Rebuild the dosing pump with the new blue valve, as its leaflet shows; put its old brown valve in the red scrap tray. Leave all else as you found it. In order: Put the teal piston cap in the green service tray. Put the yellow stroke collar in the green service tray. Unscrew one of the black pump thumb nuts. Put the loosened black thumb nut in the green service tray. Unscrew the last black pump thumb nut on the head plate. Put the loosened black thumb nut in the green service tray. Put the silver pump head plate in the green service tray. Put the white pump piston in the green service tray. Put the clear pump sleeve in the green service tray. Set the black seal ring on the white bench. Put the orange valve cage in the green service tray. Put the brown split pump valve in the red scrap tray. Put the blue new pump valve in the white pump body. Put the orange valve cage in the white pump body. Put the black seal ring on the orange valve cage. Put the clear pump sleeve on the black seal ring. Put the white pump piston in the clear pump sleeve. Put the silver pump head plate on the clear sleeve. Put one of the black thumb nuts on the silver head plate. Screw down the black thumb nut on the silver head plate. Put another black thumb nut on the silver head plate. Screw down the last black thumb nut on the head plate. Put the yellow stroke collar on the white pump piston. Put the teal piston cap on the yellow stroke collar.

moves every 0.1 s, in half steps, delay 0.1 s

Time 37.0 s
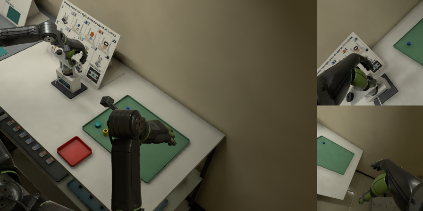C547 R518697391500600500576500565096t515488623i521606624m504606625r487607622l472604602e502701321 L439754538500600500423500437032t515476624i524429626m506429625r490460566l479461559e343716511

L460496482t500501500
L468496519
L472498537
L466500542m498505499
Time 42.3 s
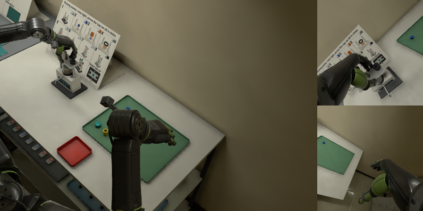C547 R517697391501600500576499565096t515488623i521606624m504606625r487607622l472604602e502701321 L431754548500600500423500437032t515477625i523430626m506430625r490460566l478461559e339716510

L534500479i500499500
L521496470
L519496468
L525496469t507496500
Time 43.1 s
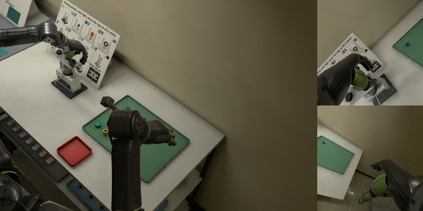C547 R519697391500600500576500565096t515488623i521606624m504606625r487607622l472604602e502701321 L438754536500600500423500437032t517476624i524429625m506429625r490460566l478461559e341716510

L466498519t498502500
L472500537t498501500
L466500544
L460502538m498508498
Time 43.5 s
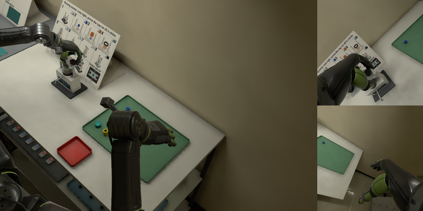C547 R518697390501600500576500565096t515488623i521606624m504606625r487607622l472604602e502701321 L432754539501600500422501437036t515477624i524429626m507423626r490460566l478461559e336716509

L461500536m499507498
L497500534i499507499m500502500
L539498530i499507499m500499501e550496513
L549498505i500501500
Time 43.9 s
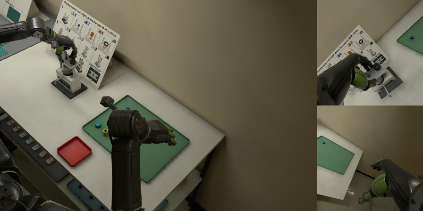C547 R517697391501600500576500565096t515488623i521606624m504606625r487607622l472604602e502701321 L429754547501600500423500437032t515477624i524429625m506430625r490460566l478461559e339716510

L534498479m500499500
L521498470
L519496468
L525498469t507496500
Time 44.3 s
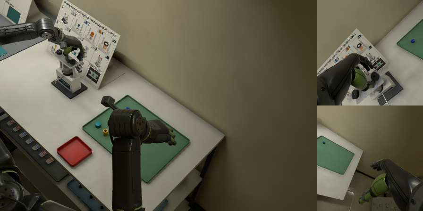C547 R518697391501600500576500565096t515488623i521606624m504606625r487607622l472604602e502701321 L436754545500600500423500436037t509481624i524430626m506429625r490460566l478461559e343716511

L525498469t508494500
L500498458t507493499
L467498451t501498500
L458498482t498500500
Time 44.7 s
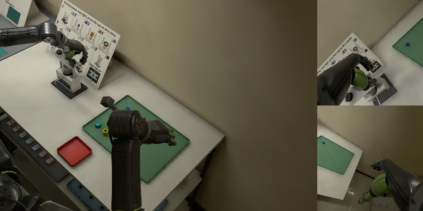C547 R519697391500600500576500565096t515488623i521606624m504606625r487607622l472604602e502701321 L437754535500600501423500437031t518476624i524430626m506429625r490460566l478461559e341716510

L466496519t497501500
L472498537
L470500541m499504499
L491500527m499508498
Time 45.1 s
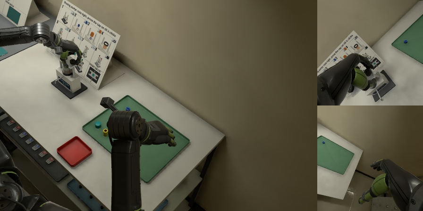C547 R518697390501600500576500565096t515488623i521606624m504606625r487607622l472604602e502701321 L432754540501600500422501437036t515477624i524428626m507423626r490460566l478461559e336716509

L513500509m500507498
L516500500i499504499m500502499
L508498499m500499500
Li500500499m500498501
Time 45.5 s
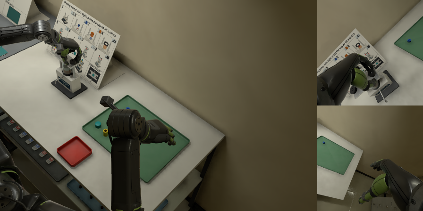C547 R518697391501600500576500565096t515488623i521606624m504606625r487607622l472604602e502701321 L433754542500600500423500437031t515477624i524430625m506431624r490460566l478461559e339716510

Li500499500
hold
hold
Lt500496500i500504500m500505500
hold
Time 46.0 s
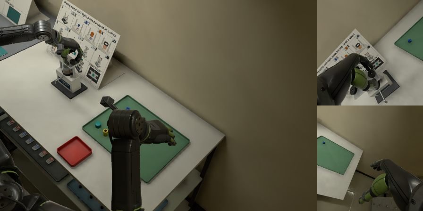C547 R518697391501600500576500565096t515488623i521606624m504606625r487607622l472604602e502701321 L433754542500600500423500437029t515475624i524431625m506431625r490460566l478461559e339716510

Lt500496500i500504500m500505500
Lt500496500i500504500m500505500
Li500504500m500505500
Lt500501500i500504500m500501500
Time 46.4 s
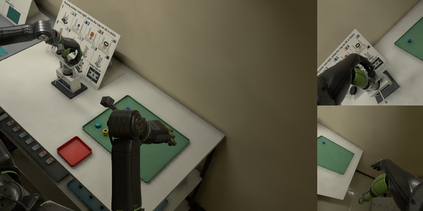C547 R518697391501600500576500565096t515488623i521606624m504606625r487607622l472604602e502701321 L433754542500600500423500437021t515472624i524436625m506436626r490460566l478461559e339716510

Li500504500
Lt500496499i500501500m500503499
Lt501490498i499502499m500506498r500500498l501500499
Lt501489498i499503499m500507498r500500497l501500497
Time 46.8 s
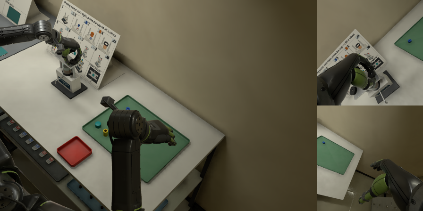C547 R518697391501600500576500565096t515488623i521606624m504606625r487607622l472604602e502701321 L434754542500600500423500437020t515471624i523437625m507436626r490460565l479461559e339716510

L500496498i499504499
L502494498t500491498r500500497l501500497
L502492498r500500497
L500492498l500499498
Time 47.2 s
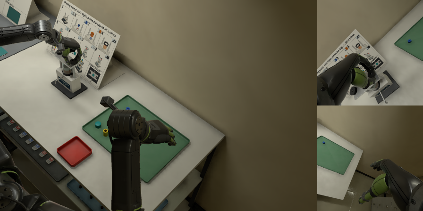C547 R518697391501600500576500565096t515488623i521606624m504606625r487607622l472604602e502701321 L434753542500600500423500437019t515471624i523437625m507436626r490460561l479461555e340716510

Lr500500497l500500498
hold
Lr500499497l500499498
hold
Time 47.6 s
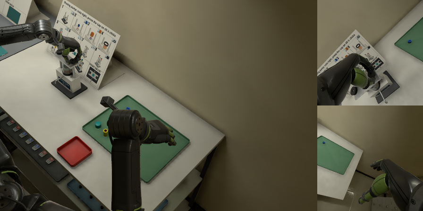C547 R518697391501600500576500565096t515488623i521606624m504606625r487607622l472604602e502701321 L434753542500600500423500437019t515471624i523437625m507436626r490460559l479460553e340716510

hold
L500478496r500499498l500499499
L500460496
L498450498
